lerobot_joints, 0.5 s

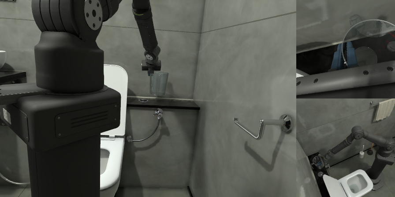R joints -23 65 67 -79 -14 -116, 744 371 187, 60 52 -62, 69 -73 6, 9. Camera -220 -454 343, 73 63 -24, 66 -74 7
{"j1.pos": -23.4, "j2.pos": 64.7, "j3.pos": 67.3, "j4.pos": -79.3, "j5.pos": -14.0, "j6.pos": -116.1, "grip.pos": 8}

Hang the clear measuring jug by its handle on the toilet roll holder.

{"j1.pos": -24.3, "j2.pos": 59.3, "j3.pos": 73.3, "j4.pos": -82.6, "j5.pos": -3.7, "j6.pos": -108.4, "grip.pos": 0}
